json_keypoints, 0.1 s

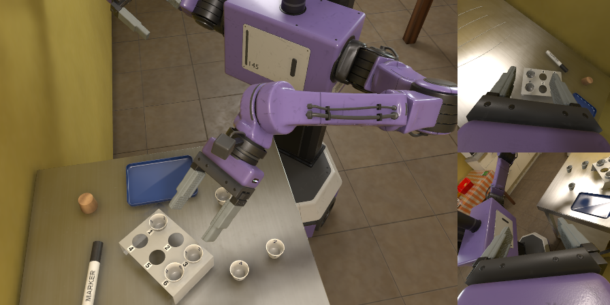R 361 -168 235, -7 85 -53, 97 -7 -23, 94. L 687 170 170, 77 -16 -62, -20 -98 0, 70. Camera 923 400 737, -52 -36 -78, -56 83 0
{"right": {"points": [369.6, -269.8, 298.1, 305.9, -164.6, 247.8, 416.5, -172.0, 221.3]}, "left": {"points": [594.0, 188.9, 243.6, 677.6, 126.1, 169.6, 695.5, 214.3, 169.6]}}

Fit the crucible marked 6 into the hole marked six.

{"right": {"points": [369.7, -269.7, 298.2, 306.0, -164.5, 247.8, 416.7, -172.0, 221.4]}, "left": {"points": [592.3, 189.1, 246.3, 675.6, 126.4, 172.0, 693.4, 214.5, 171.9]}}
